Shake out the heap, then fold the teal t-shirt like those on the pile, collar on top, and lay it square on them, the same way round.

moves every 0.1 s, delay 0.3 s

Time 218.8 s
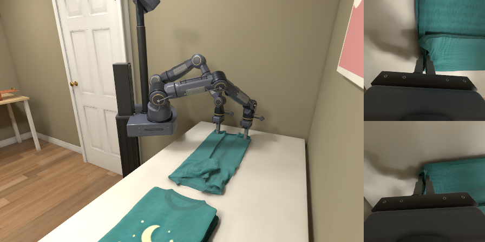C520 R607643556497600494451493413006e550543528 L565643579497600493451493413006e530521611

hold
R497490498 L497490498501500500500
R497478496501500500500 L496479496
R497471495501500499500e495482488 L496473495501499500500
R496471495 L496472495502500500500
R495472494501500499500 L496472495
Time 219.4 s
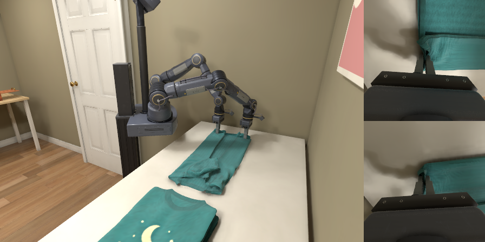C520 R607639555497600495451494413006e550539527 L564639578497600494451493413005e528518611

R495472494 L496473493501500499500
R495473492501500500500 L495473492
R494473492 L494473492501500500500
R493474491501500500500 L494474492501500500500
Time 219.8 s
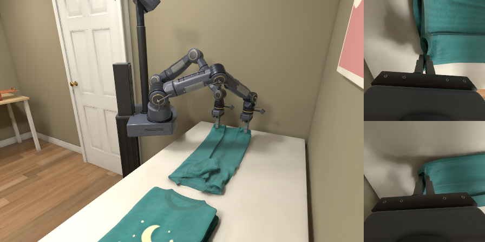C520 R605629553498600496451495413006e547532523 L563629576497600496451495413005e524512610

R494473490 L494474490501500500500
R493474488 L493474488501500500500
R492474487501500499500 L492474487
R491475486 L491475486501500499500
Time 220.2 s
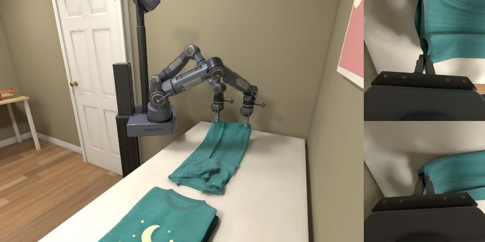C520 R603617549498600497451497413006e542522517 L561617572498600497451497413005e517504609

R490475485 L491475485
R489475483 L490475483
R489475482501500500500 L489475482501500500500
R488476481e484487483 L488476481
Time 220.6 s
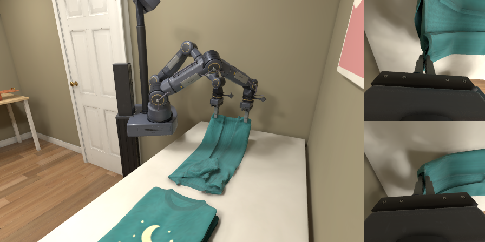C520 R600608544499600498451498413006e538516513 L558608566499600499451498413005e513500608

R487475479 L487475479
R487475479 L487476479501500499500
R488477481500500499500 L488478480
R492486488 L492486487
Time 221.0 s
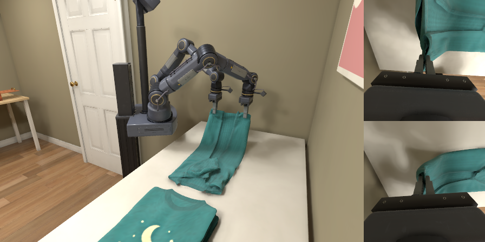C520 R596597535499600499451499413006e531509507 L553597558499600500451499413005e508497606

R496495496500500500500 L496495496
R499499501
hold
hold
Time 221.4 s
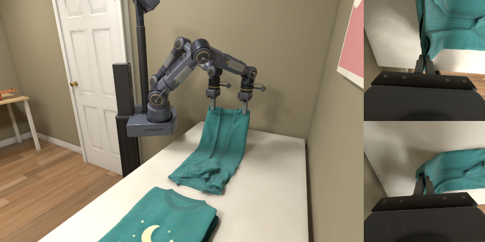C520 R592590528500600500451500413006e523503502 L549590551500600501451500413005e503495603

hold
hold
R499499502 L499499501
hold
hold
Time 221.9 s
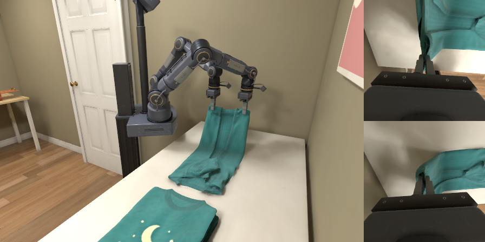C520 R592590529500600500451499413006e523503502 L549590551499600500451500413005e503495603

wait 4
B498498500
B494491500
B487482500
B481472500
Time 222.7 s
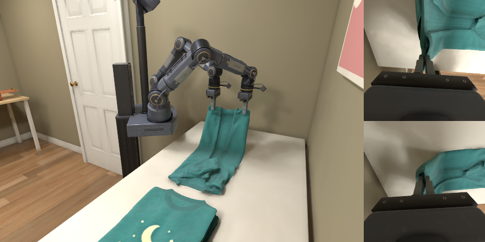C520 R592590529500600500451499413006e524503503 L550590551499600500451500413005e503495603

B474463500
B470456500
B465450500
B463447500
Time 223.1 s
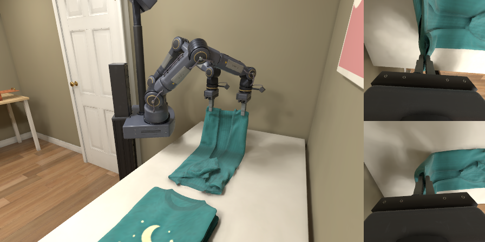C520 R587590520500600499451499413006e519503495 L544590543499600500451500413005e499495596

R499499500 B461444500
B462445500
B462446500
B465449500
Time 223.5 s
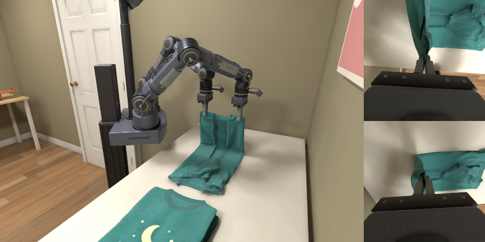C520 R574590497500600500451500413006e507503474 L532590520500600501451500413005e487495574

B470456500
B474462500
R500499503500500500500 B479471500
R499499502 B486480500
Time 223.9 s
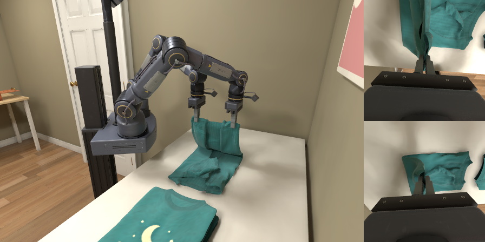C520 R560590471500600500451500413006e492503445 L517590493500600501451500413005e471495545

B493489500
hold
hold
hold
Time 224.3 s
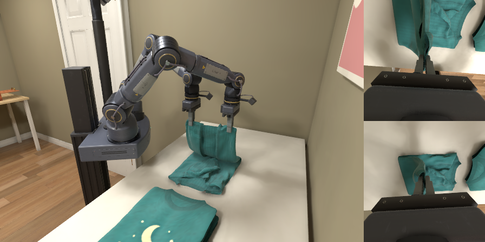C520 R554590461500600500451500413006e486503435 L512590484500600501451500413005e466495535

hold
hold
hold
hold
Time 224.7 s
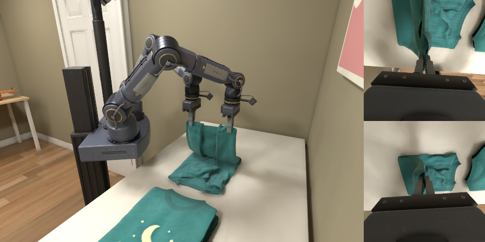C520 R555590461500600500451500413006e486503435 L512590484499600500451500413005e466495535

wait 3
R494508493501500499500 L494508493501500499500
R490517485503500498500 L490517486502500499500
R488521481503500498500 L488521482502500498500
R488522482503500498500 L489522482502500498500
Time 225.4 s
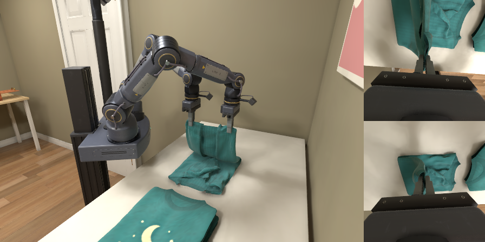C520 R555590461500600500451500413006e486503434 L512591484500600501451500413005e466495534

R489522484503500498500 L489522484502500498500
R490521485504500498500 L490522485502500498500
R490521485504500498500 L490522485502500498500
R490522485503500498500 L490522485503500498500
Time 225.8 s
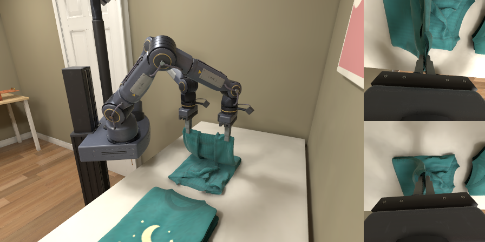C520 R551599454502600504451505413006e483503429 L508599477502600503451504413005e465498527

R490523486503500498500 L491522486
R491523487503500498500 L491523487502500498500
R492523488504500497500 L491524488503500498500
R492525487506500497500 L491525488505501497500
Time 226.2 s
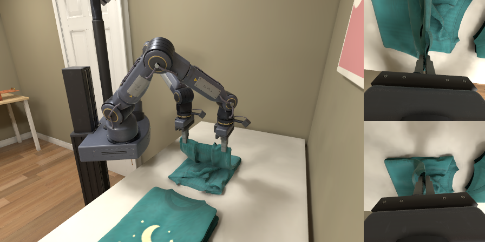C520 R547608447505599509451510413006e481505424 L504608470504600507451508413005e464504518

R492527487506500496500 L492527488505500497500
R492528487506500496500e497520476 L492528488505500497500
R492526490506500496500 L492527489505500497500
R493524490506501497500 L493525490505500497500
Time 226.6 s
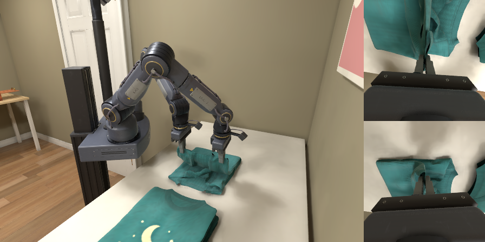C520 R543620441509598517452519414006e481511416 L501620464508599513451515414005e462514506

R495520493506500497500 L495520493505500497500
R496517496506500496500 L496516496505500497500
R498512497504500497500 L498511498
R498507499 L498508500
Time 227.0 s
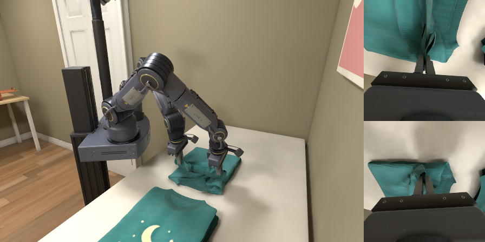C520 R541630437514596524453528416006e479517409 L498630460511597520452522415005e460522499

R499503501 L499504501
hold
hold
hold
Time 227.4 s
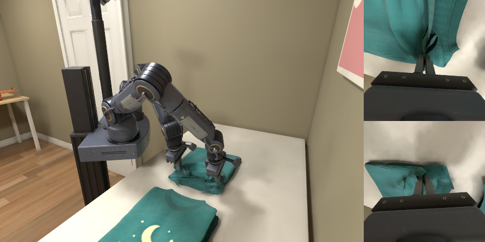C520 R540636435517594530454534418006e478523403 L497636458513596524453527416005e458528495

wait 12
R498500498 L497500498
R496500495 L496501495
R495501493 L495501493
R496501494 L496500494500500499500
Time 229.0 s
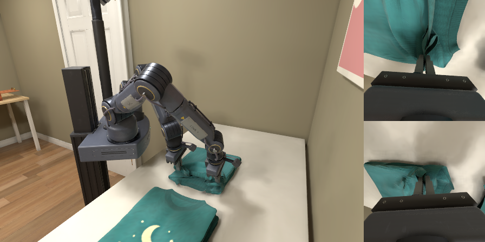C520 R540636435517594530454534418006e478523404 L497636458513596524453527416005e458528495

L497500497
R499499500
hold
hold
